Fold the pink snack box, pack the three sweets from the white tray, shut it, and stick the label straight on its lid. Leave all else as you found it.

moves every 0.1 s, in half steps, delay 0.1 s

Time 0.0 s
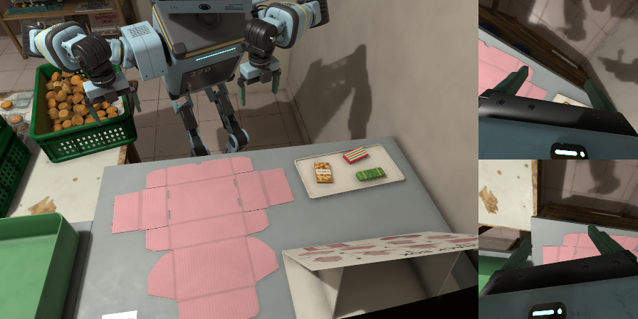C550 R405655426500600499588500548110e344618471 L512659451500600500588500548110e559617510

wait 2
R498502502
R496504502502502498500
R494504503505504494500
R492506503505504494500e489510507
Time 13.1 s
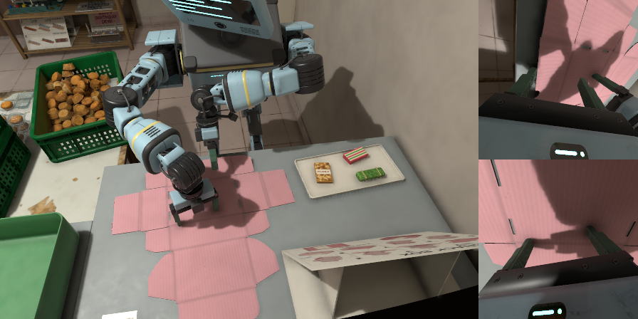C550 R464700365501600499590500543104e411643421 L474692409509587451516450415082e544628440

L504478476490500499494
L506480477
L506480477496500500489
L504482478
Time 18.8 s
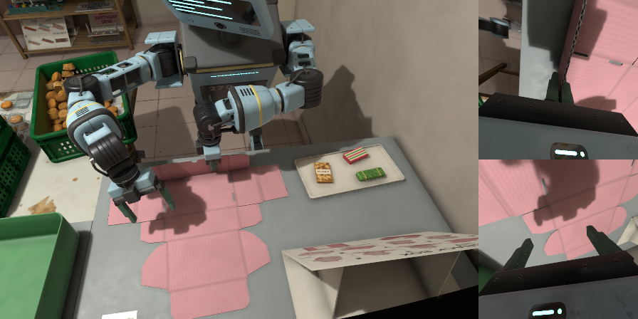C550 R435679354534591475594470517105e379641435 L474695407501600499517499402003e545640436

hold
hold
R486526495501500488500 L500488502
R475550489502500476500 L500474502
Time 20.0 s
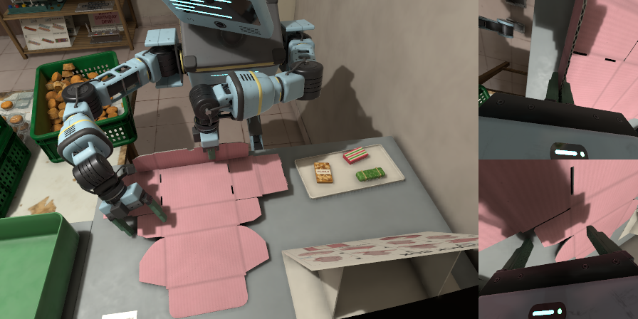C550 R431693353545586476589457515105e375649436 L474680407501600500517500401003e544633438

R514500503 L500500500
R524500504
R528498505
R528498505 L500502500
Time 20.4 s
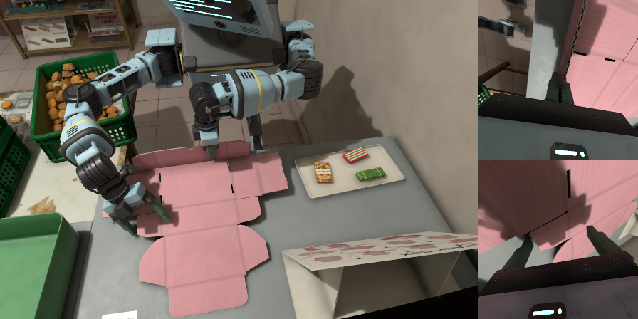C550 R435693353545586476589457515105e376649435 L474680407500600500517500401003e544633438

R522498504 L500514500
R516496504 L500528500500500502500
R516494504 L498536500
R516494504 L498536500e506514497
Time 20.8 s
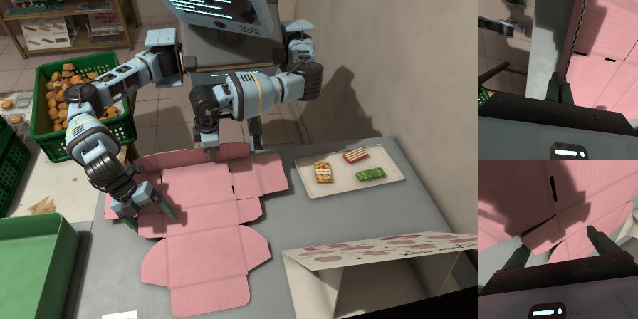C550 R439692354545586476589458515105e377648435 L474685408501600500518500402003e545636437

R514492503 L498536500e502514496
R512492503 L498536500e504516496
R512492501 L498536500
R512492501 L500534500
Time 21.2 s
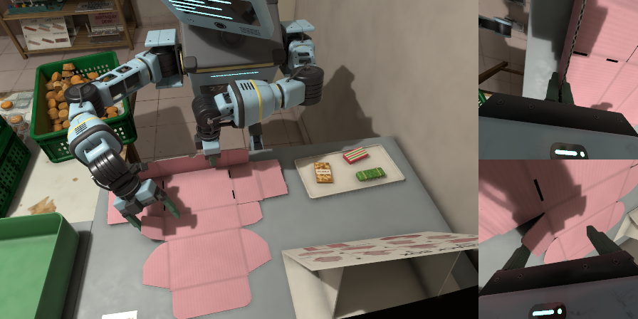C550 R441690354545586476589457515105e378648434 L474692407500600499518499402003e546639436

R524484504 L498520500
R538478506e515480491
R545478508
R545484508
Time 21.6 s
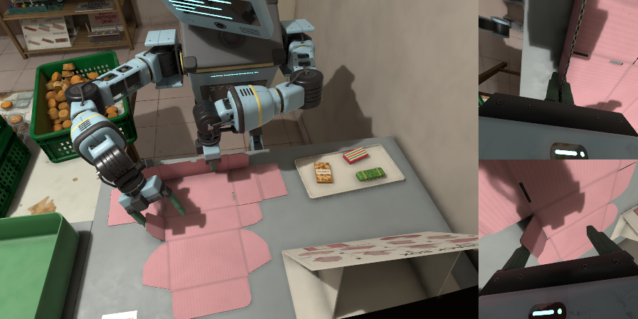C550 R448687355545586476589457515105e381645433 L474695407500600500518499402003e546640436

R547494509
R550502507
R548510507
R543520508
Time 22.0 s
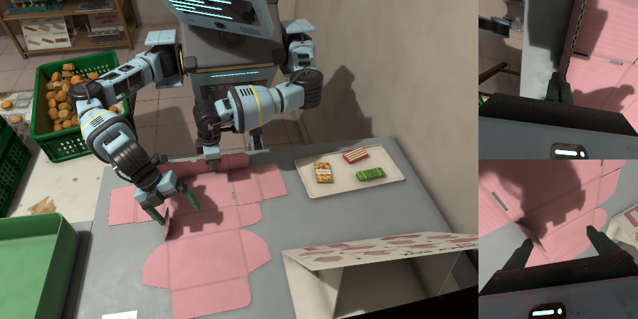C550 R459686357545586476589458515105e386644430 L474695407500600500518499402003e546640436

R535532508
R528536505
R514524501e506502497 L500504500
R506508501
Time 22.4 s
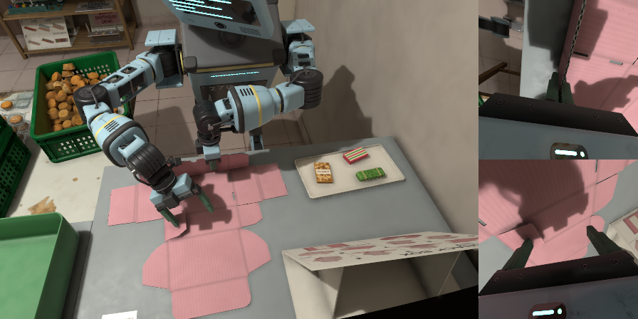C550 R465692358545586476589458515105e388646428 L474695407500600500518499402003e546640436

hold
hold
hold
R498498500
R474470495500498500500
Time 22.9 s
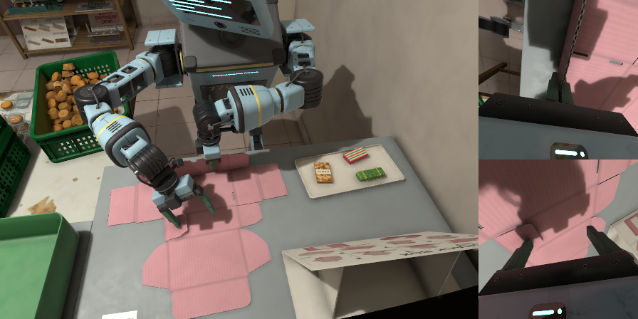C550 R465692358544586476590458515105e388645428 L474695407500600499518499402003e546640436

R446442493502496502460
R428442495505488511460
R425462503506480519460
R429476509506476523460
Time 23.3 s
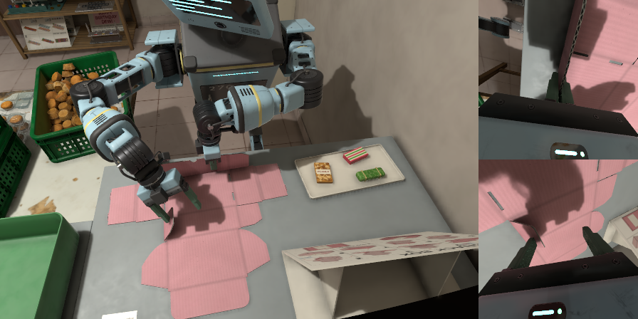C550 R451681358540590482591465522069e385642431 L474695407500600499517499402003e546640436

R430482517506474525460e495478508
R439486532506470523460e489478511
R445490545504468519460e474486520
R454494560501466514500e457494530
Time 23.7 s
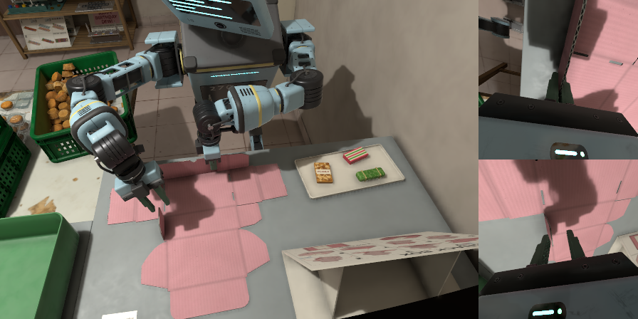C550 R439678363528596491589477539019e382638433 L474695407500600500517500402003e546640436

R459496570499464512500e450496535
R462496577499464512500
R464498577499464512500
R464498577499464512500
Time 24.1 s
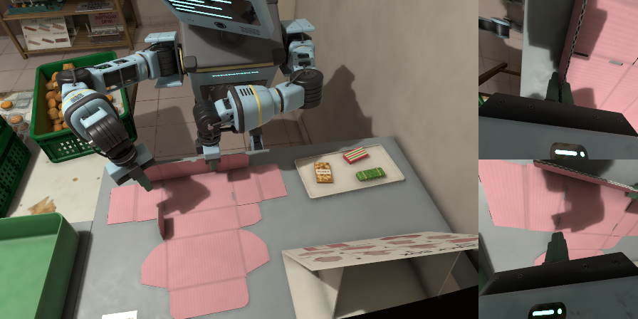C550 R430677379521598496578486562000e371638442 L474695407500600499517499402003e546640436

R464496575501464510500
R464496575501464510500e462502540
R467500573499464510500e464498543
R478508562499464508500e471508533
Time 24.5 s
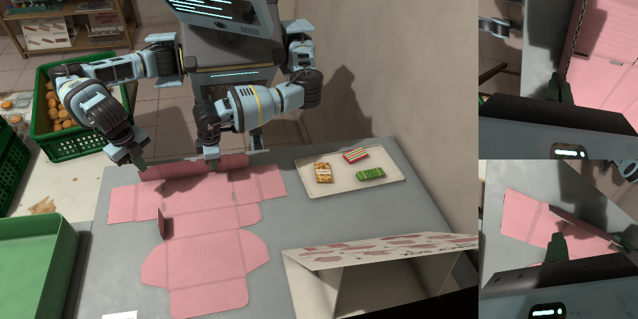C550 R421677398512599500556494583000e362639451 L474695407500600500517499402003e546640436

R489520547499464506500e478514524
R499538530500466502500
R502554516498472500500
R503568506498478500500
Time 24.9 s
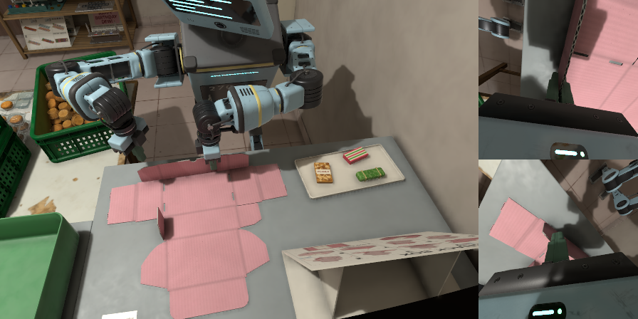C550 R420683405509600501536496593000e358642455 L474695407500600499517499402003e546640436

R502570502500484500500
R500546500500490500500
R500516500
hold
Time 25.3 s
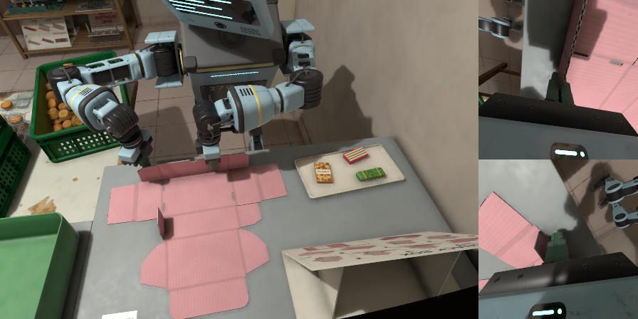C550 R420694406509600501526497597000e358646455 L474695407500600500517500402003e546640436

hold
R496500478498484500500
R496500457496468500500
R503502452496464500500e521494474
